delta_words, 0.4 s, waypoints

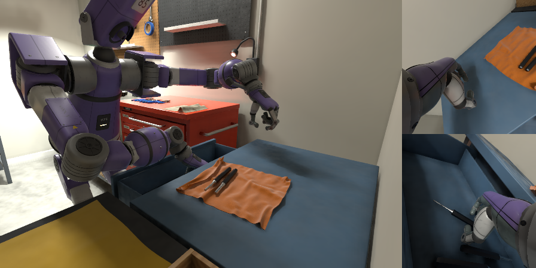R 1 424 737, -1 100 -1, 100 1 1, 18, tips 17 24 107, 17 70 108, 6 43 74, -10 40 66. L 214 193 720, 0 100 0, -66 0 75, 15, tips 17 -25 106, 17 -68 108, 7 -44 75, -10 -40 66. Base. Camera 1156, 0 28 96, 100 -1 0

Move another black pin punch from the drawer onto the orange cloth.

R down 5 tipaway 0 close 5t500505500i500495500m500500500r500500500 L right 0 tipaway 0 open 1t500500500i500499500m500500500r500500499 B501500500
